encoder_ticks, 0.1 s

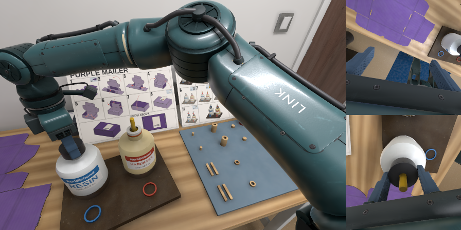R joints 114 -13 -110 62 124 -80 133, 451 130 189, -1 1 -100, -91 -42 0, 53. L joints -19 131 35 70 125 -111 15, 411 442 423, 0 0 -100, 16 -99 0, 110. Torso joints 345. Base. Head -19 36. Camera 111 -28 488, 76 -26 -59, -32 -95 0
3349,1898,791,2750,3462,1137,3558,53,1831,3541,2448,2843,3469,790,2223,110,345,0,0,2048,1834,2463

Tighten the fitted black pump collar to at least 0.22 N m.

3372,1880,748,2737,3512,1149,3821,68,1830,3542,2448,2842,3469,791,2222,110,345,0,0,2048,1836,2463
